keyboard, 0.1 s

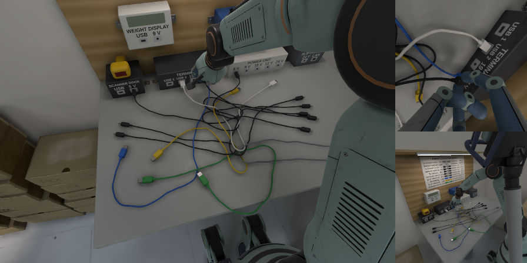R 25 450 525, -16 86 49, -26 -52 81, 19, tips 0 28 102, 12 2 145, -11 0 144. Base. Head -15 56. Camera 1371, 0 83 56, 100 0 0

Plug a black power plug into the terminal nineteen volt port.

> x15
